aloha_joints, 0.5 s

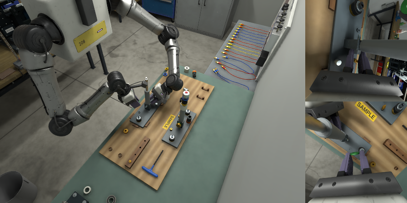R joints 13 21 -42 131 19 -100 6, 371 -77 143, 35 23 -91, 71 -69 10, 21. L joints 51 27 -84 85 108 -70 -35, 395 32 64, -55 -52 -65, -77 1 64, 15. Torso joints 469. Base. Camera 754 -534 865, -33 54 -77, 86 51 -1
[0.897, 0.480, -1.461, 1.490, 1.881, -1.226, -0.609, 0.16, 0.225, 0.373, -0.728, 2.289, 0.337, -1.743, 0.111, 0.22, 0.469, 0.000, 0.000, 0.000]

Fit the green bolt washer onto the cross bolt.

[0.895, 0.481, -1.457, 1.489, 1.887, -1.226, -0.615, 0.09, 0.303, 0.526, -0.869, 2.051, 0.608, -1.285, -0.522, 0.11, 0.470, 0.000, 0.000, 0.000]
